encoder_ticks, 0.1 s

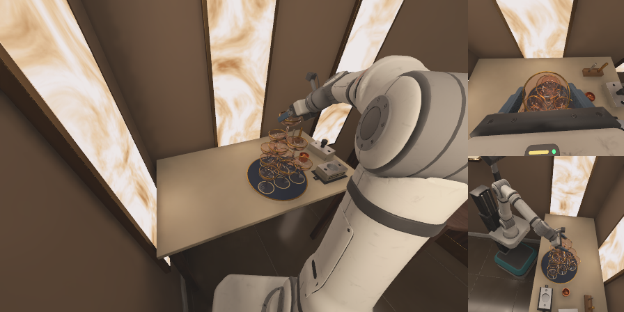R joints 16 8 98 42 47 114, 640 -51 356, 62 34 -71, 48 -88 -1, 87. Torso joints 380. Base. Head 3 40. Camera 9 154 662, 77 3 -64, 4 -100 0
2230,2140,3163,2531,2587,3341,87,380,0,0,2048,2077,2501

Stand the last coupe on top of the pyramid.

2231,2141,3163,2532,2587,3340,110,380,0,0,2048,2077,2500
